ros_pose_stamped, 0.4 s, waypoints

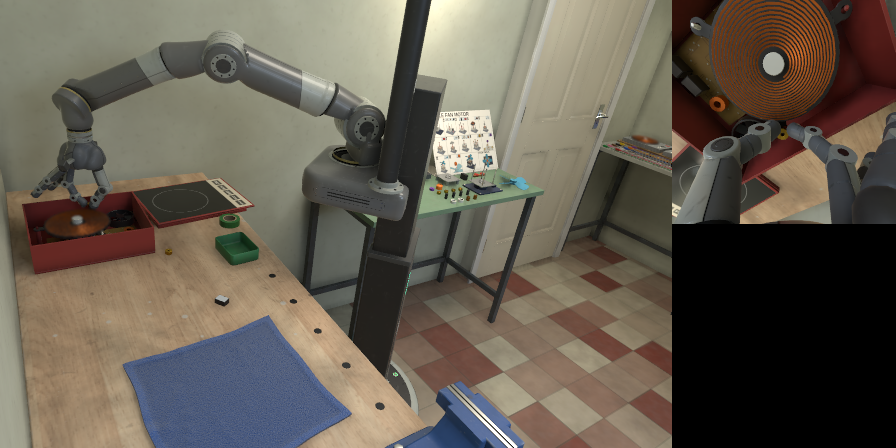R 724 284 966, 0 0 -100, 99 17 0, 7, tips 0 -17 175, 30 126 155, 0 14 175, -30 123 158. Base. Camera -200 1317 1615, 19 -87 -46, -96 -27 12
pose: {position: {x: 0.7245, y: 0.2841, z: 0.9662}, orientation: {x: -0.646, y: -0.764, z: 0.000, w: 0.002}}
gripper: {position: 0.0073}
thumb: {thumb_x: 0.0000, thumb_y: -0.0166, thumb_z: 0.1754}
index: {index_x: 0.0303, index_y: 0.1264, index_z: 0.1552}
middle: {middle_x: 0.0000, middle_y: 0.0140, middle_z: 0.1754}
ring: {ring_x: -0.0303, ring_y: 0.1231, ring_z: 0.1584}
base: {forward: 0.0000, left: 0.0000, turn_left: 0.000}

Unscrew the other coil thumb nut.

pose: {position: {x: 0.7275, y: 0.2784, z: 0.9627}, orientation: {x: -0.254, y: -0.967, z: -0.001, w: 0.001}}
gripper: {position: 0.0000}
thumb: {thumb_x: 0.0000, thumb_y: -0.0130, thumb_z: 0.1742}
index: {index_x: 0.0303, index_y: 0.1264, index_z: 0.1551}
middle: {middle_x: 0.0000, middle_y: 0.0100, middle_z: 0.1741}
ring: {ring_x: -0.0303, ring_y: 0.1264, ring_z: 0.1551}
base: {forward: 0.0001, left: 0.0000, turn_left: 0.000}
